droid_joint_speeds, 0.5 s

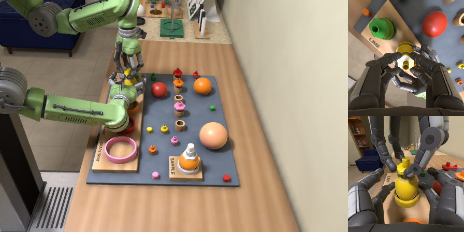R joints -12 -22 46 47 115 -86 7, 412 115 952, 9 99 -11, 100 -9 0, 94, tips 19 -55 147, 18 55 147, -18 33 150, -18 -32 150. L joints -13 -30 67 77 62 -150 -146, 413 119 988, 0 0 -100, 75 -66 0, 16, tips 19 15 146, 18 -17 146, -18 -18 146, -18 17 146. Torso joints 821. Base. Camera 519 -843 1604, 6 76 -65, 100 -3 6

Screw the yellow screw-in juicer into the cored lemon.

[0.00, 0.00, 0.00, 0.00, 0.00, 0.00, 0.00, 0.26, 0.000, 0.000, 0.000, 0.000, 0.000, 0.000, 0.000, 0.000, 0.000, 0.000, 0.000, 0.000, 0.00, 0.00, 0.02, -0.01, 0.01, -0.02, -0.01, 0.84, 0.003, 0.027, 0.009, -0.002, -0.037, 0.013, -0.002, -0.038, 0.014, -0.002, 0.038, 0.013, 0.000, 0.000, 0.000, 0.000]
